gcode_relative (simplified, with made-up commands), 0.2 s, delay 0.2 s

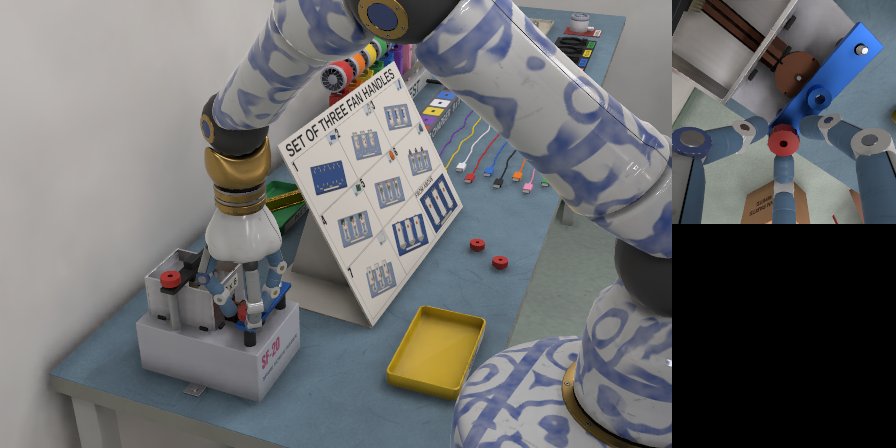R 526 50 131, 0 -1 -100, -93 -36 0, 30, tips 0 -23 146, 20 11 147, -19 11 146. Base. Camera -33 666 714, 50 -72 -49, -82 -57 0

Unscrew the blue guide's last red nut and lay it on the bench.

G91 G1 X0.0 Y0.0 Z0.0 A0.0 B0.0 C0.0 S20.7
M100 (thumb) 0.0 3.0 0.0
M100 (index) -3.5 -2.4 0.0
M100 (middle) 3.0 -1.4 0.0
